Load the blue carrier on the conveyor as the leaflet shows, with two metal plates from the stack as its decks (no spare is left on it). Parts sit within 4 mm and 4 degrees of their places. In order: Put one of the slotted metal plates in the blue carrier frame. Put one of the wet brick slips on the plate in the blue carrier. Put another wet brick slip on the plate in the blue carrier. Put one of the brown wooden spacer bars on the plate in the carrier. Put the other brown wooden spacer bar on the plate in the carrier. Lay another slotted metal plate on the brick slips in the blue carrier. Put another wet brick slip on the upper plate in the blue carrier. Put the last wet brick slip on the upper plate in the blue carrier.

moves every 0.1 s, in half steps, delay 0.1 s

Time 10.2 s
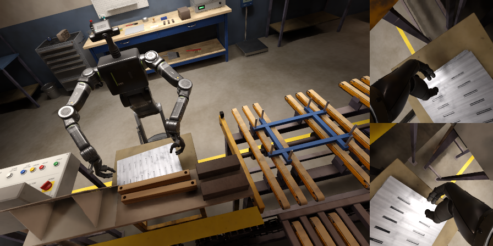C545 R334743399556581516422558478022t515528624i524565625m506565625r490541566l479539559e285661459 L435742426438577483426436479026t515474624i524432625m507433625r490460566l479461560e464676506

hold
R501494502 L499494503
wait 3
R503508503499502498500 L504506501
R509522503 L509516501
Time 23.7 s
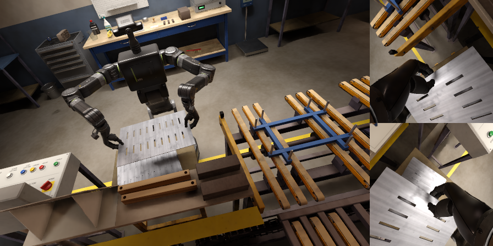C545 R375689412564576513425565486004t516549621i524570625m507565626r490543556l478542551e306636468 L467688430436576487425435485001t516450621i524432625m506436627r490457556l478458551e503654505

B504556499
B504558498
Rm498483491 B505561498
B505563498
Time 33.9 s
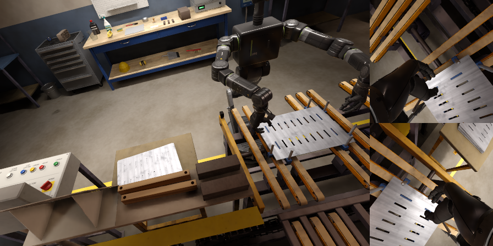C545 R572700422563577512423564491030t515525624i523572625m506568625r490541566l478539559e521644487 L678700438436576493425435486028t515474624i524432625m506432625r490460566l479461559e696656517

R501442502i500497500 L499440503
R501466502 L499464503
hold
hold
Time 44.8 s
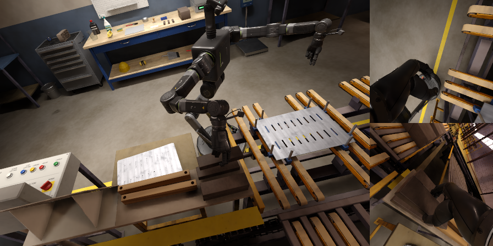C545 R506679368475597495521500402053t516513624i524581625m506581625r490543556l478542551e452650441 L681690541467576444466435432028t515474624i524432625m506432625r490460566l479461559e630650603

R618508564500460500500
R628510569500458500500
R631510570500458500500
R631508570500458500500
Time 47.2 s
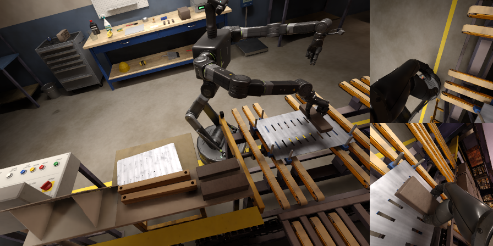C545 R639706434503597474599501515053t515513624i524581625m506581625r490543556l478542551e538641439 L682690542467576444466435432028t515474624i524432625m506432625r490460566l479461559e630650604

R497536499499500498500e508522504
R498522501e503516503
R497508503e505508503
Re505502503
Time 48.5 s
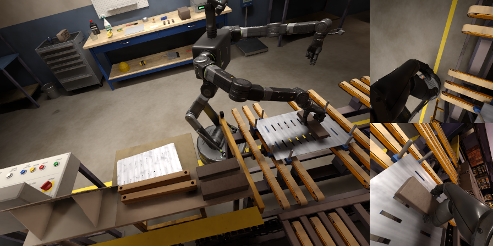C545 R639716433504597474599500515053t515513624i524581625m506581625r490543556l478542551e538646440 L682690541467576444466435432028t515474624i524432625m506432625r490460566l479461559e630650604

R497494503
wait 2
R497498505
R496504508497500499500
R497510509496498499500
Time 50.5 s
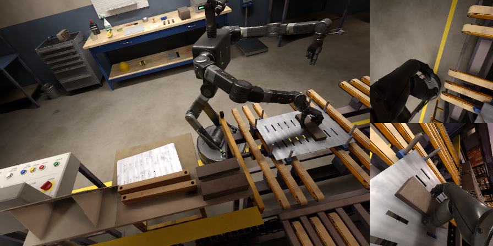C545 R639722435503596472599501515071t515504625i524590626m506590625r490540558l478541553e540649441 L681690542467576444466435432028t515474624i524432625m506432625r490460566l479461559e630650604

Rr500500503l500500503
Rr500500502l500500503
Rr500500502l500500502
Rr500500502
Rr500500502
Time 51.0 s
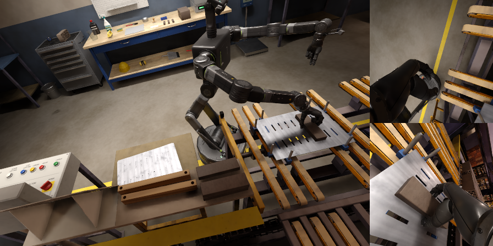C545 R639722435503596472599501515074t515502625i524591625m506591625r490540564l478540558e540649441 L681690542467576444466435432028t515474624i524432625m506432625r490460566l479461559e630650604

Rr500500502l501500501
hold
Rl501499501
R498500501
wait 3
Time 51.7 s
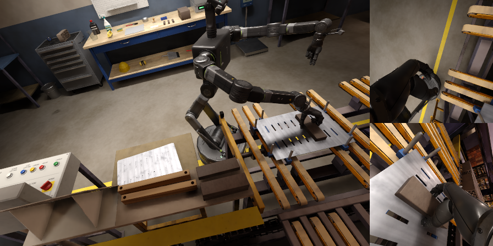C545 R639723435503596472599501515074t515502625i524591625m506591625r490540566l479539560e540649441 L681690542467576444466435432028t515474624i524432625m506432625r490460566l479461559e630650604

R497484503
R497468503
R498438501e494468495
R498414501e490454495
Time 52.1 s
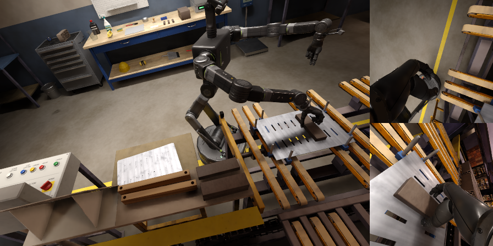C545 R639719435503596472599501515074t515502625i524591625m506591625r490540566l479539560e539648440 L681690541467576444466435432028t515474624i524432625m506432625r490460566l479461559e630650604

R492394496500502500500
R482392491500506500500
R453410471500516500500
R424432451500528500500
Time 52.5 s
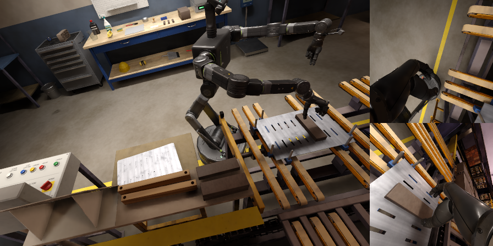C545 R637700433503596471599501512074t515502625i524591625m506591625r490540566l479539560e536639438 L681690542467576444466435432028t515474624i524432625m506432625r490460566l479461559e630649604

R393452427500540500500e408464468
R377464415500548500500
R366470408502552499500
R369470409502552499500
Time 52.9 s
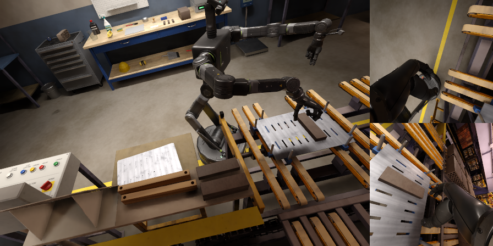C545 R616691419496596472599500485074t515502625i524591625m506591625r490540566l479539560e519632432 L681690541467576444466435432028t515474624i524432625m506432625r490460566l479461559e630650604

R368472407500552500500
R368472407501552502500e408502493
R369472409501552502500e411504498
R369470409500552500500e417506503
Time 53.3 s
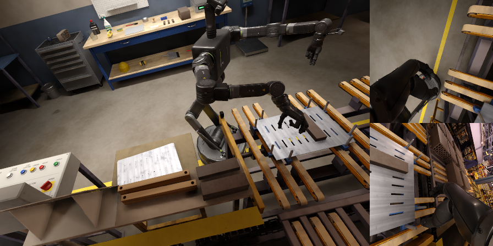C545 R590686400487596476588500452074t515502625i524591625m506591625r490540566l479539560e498633429 L681690541467576444466435432028t515474624i524432625m506432625r490460566l479461559e630650603

R369470409500552500500
R369470409500552500500
R369470409501552502500
R366470408501552502500
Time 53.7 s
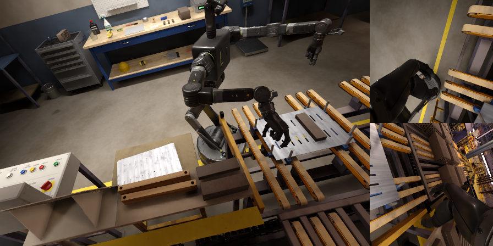C545 R561680380480596483562499422074t515502625i524591625m506591625r490540566l479539560e479636430 L681690541467576444466435432028t515474624i524432625m506432625r490460566l479461559e630650603

R366470408500552500500
R369470409500552500500
R369472411500548500500
R375476415500542500500
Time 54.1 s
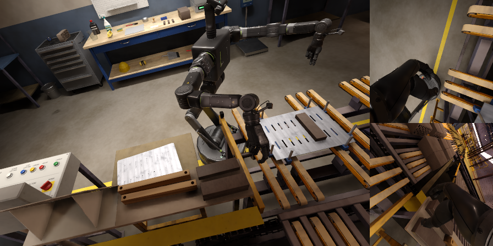C545 R538676364476597491535500406074t515502625i524591625m506591625r490540566l479539560e473638432 L681690541467576444466435432028t515474624i524432625m506432625r490460566l479461559e630650603

R384488423499532503500
R394496428499520503500
R408506439498510501500
R418508446
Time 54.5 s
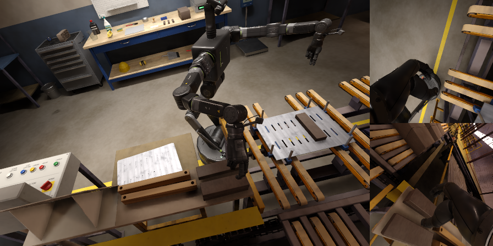C545 R516674349475597496517501401074t515502625i524591625m506591625r490540566l479539560e471639432 L681690541467576444466435432028t515474624i524432625m506432625r490460566l479461559e630650603

R440508462498500501500e497498503
R461504477e499494503
R482500491
hold
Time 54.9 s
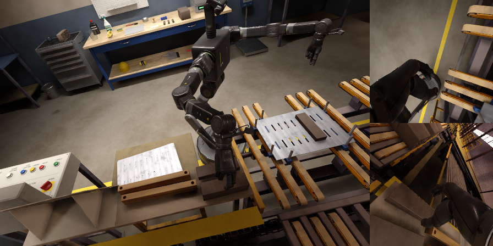C545 R505676342475597496516500401074t515502625i524591625m506591625r490540566l479539560e469639433 L681690541467576444466435432028t515474624i524432625m506432625r490460566l479461559e630650603

R499496503
hold
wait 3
R502496506
hold
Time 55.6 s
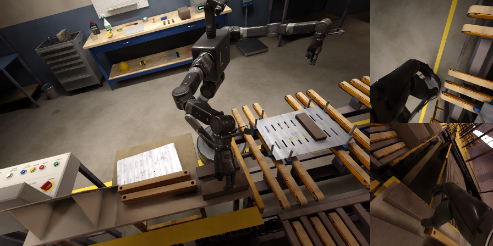C545 R505676341474597496516500401074t515502625i524591625m506591625r490540566l479539560e469639433 L681690541467576444466435432028t515474624i524432625m506432625r490460566l479461559e630650603

hold
hold
R499518504
R499540504
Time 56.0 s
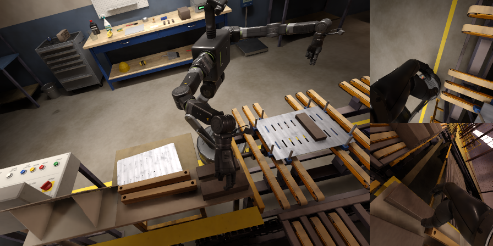C545 R505676342474597496516500401074t515502625i524591625m506591625r490540566l479539560e469639433 L681690541467576444466435432028t515474624i524432625m506432625r490460566l479461559e630650603

R499556504
R499556504
R501548504
R501536502t500502500i500498500m500497500
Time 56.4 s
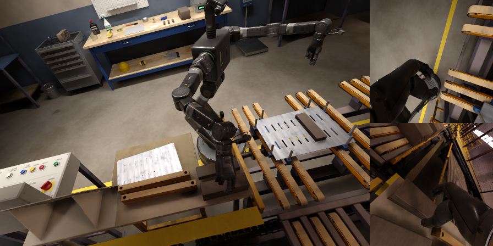C545 R505687342474597496516500401074t515502625i524591625m506591625r490540566l479539560e468641433 L681690541467576444466435432028t515474624i524432625m506432625r490460566l479461559e630650603

R499520503t500504500i500495500m500495500
R499508504m500495500
R499502504t500504500i500495500m500495500
Rt500504500i500495500m500495500
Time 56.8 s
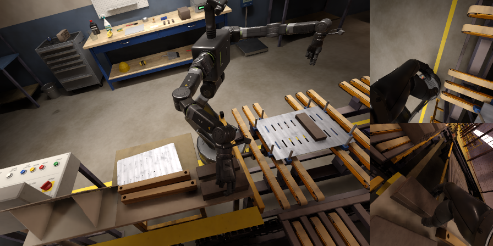C545 R505692342474597496516500401066t515506625i524586625m506586625r490540566l479539560e468642433 L681690541467576444466435432028t515474624i524432625m506432625r490460566l479461559e630650603

Rt500504500i500495500m500495500
R499498503t500504500i499500500m500501500
R497500505t500504500i500501500m500501500
Rt500504500i500501500
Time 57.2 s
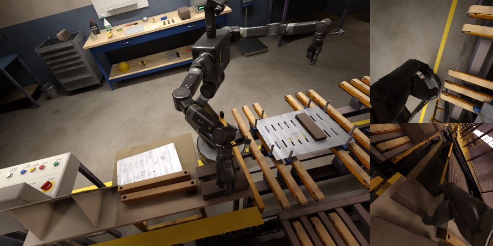C545 R505692342475597496516500401059t515511625i524584625m506584626r490540566l479539560e468642433 L681690541467576444466435432028t515474624i524432625m506432625r490460566l479461559e630650603

Rt500504500
Rt500504500
Rt500504500
Ri500498500m500497500
Rt501511499i499494500m500493499r500500497l500500498
Rt501518497i499490499m500490498
Rt501519496i499490499m500490498r500500497l501500497
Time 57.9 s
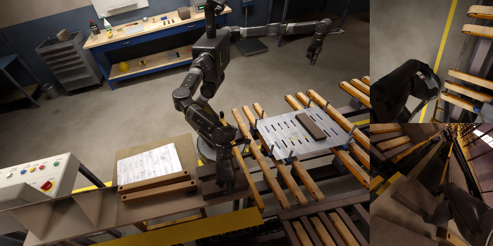C545 R505692342474597496516500401054t515515625i524584625m506584625r490540564l479539559e468642433 L681690541467576444466435432028t515474624i524432625m506432625r490460566l479461559e630650603

Rt501520496i499489499m500489498r500500497
Rt501520496r500500497l501501497
Rr500500497
Rr500500497l500500498
Rr500501497l500500498
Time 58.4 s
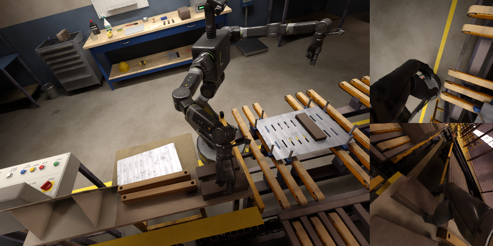C545 R505692342474597496516500401053t515516624i523583625m507583625r490540560l479540554e468642433 L681690541467576444466435432028t515474624i524432625m506432625r490460566l479461559e630650603

R499494503
R499486503
R499474503m499489498r500501498l500501499
R501454504
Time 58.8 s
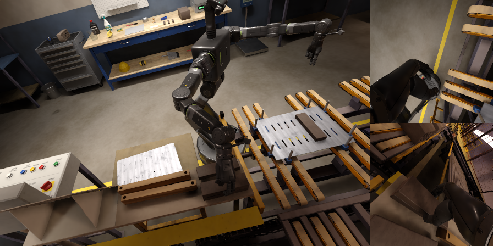C545 R505691342474597496516500401053t515516624i524583625m507583625r490541557l479540552e468642433 L681690541467576444466435432028t515474624i524432625m506432625r490460566l479461559e630650603

R502440506
R502438506i500489499r499501499l500501499
R502452506
R501470504
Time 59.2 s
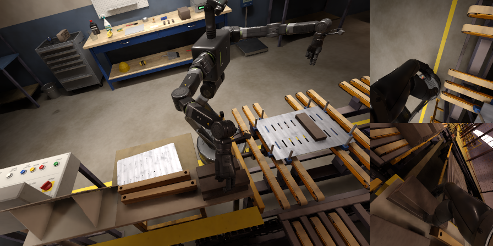C545 R505683342475597496516500401053t515515624i524583625m506583625r490542556l478541551e468641433 L681690541467576444466435432028t515474624i524432625m506432625r490460566l479461559e630650604

hold
hold
hold
hold
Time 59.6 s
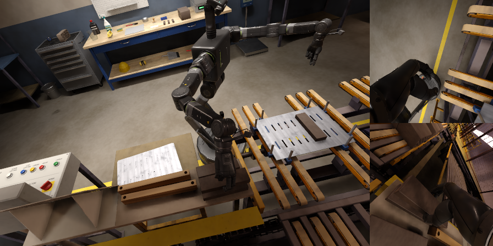C545 R505681342475597496516500401053t515515624i524583625m506583625r490542556l478542551e469641433 L681690541467576444466435432028t515474624i524432625m506432625r490460566l479461559e630650603

R511494513500496500500
R525496526500490500500
R548500546500480500500
R568502565500470500500
R591506585500460500500
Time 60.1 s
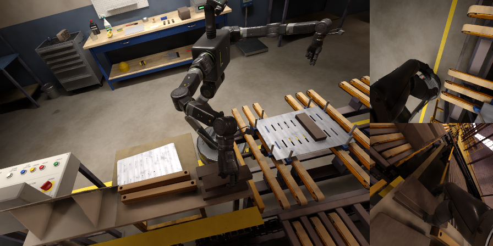C545 R510682345475597494522500403053t515515624i524583625m506583625r490542556l478542551e467642434 L681690541467576444466435432028t515474624i524432625m506432625r490460566l479461559e630650603

R608508598500454500500
R617510606500450500500
R618510608500448500500
R618512608502448499500
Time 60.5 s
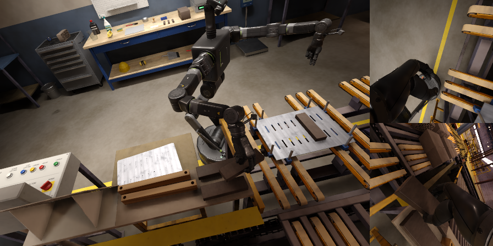C545 R530685362477596487550500413053t516515624i524583625m506583625r490542556l478542551e464643435 L681690541467576444466435432028t515474624i524432625m506432625r490460566l479461559e630650603

R619510607501448497500
R619512607501446497500e534480487 Le500500500
R616510604499448498500
R617508606500448500500
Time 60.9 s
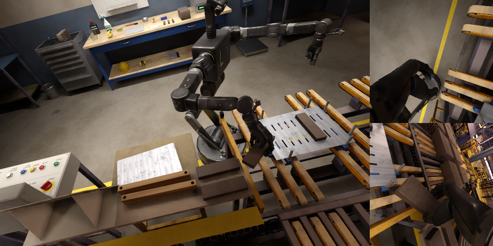C545 R553688383483596480577500436053t516515624i524583625m506583625r490542556l478542551e468642433 L681690541467576444466435432028t515474624i524432625m506432625r490460566l479461559e630650603

R618510608500448500500
R617512606502448499500t499520496r500501500
R616510604501448497500e580474488
R616510604499448498500e589474491
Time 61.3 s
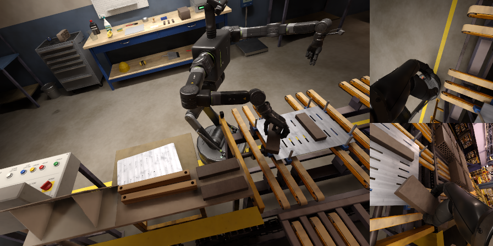C545 R576692403490596475594501467053t515515624i524583625m506583625r490543556l478542551e480638430 L681690541467576444466435432028t515474624i524432625m506432625r490460566l479461559e630650603

R614508603499448498500e601478496
R611512599500450500500e601486500
R601518590501456497500e598494505
R570534562501470497500e571506505
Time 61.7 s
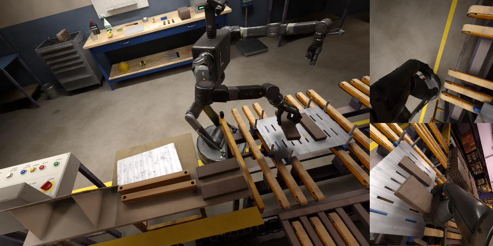C545 R599695422499597474600501501053t515515624i524583625m506583625r490543556l478542551e499633429 L681690541467576444466435432028t515474624i524432625m506432625r490460566l479461559e630650604

R533552532499486498500e543516503
R507562508499496498500e525526500
R498566501e519526500
R498556501
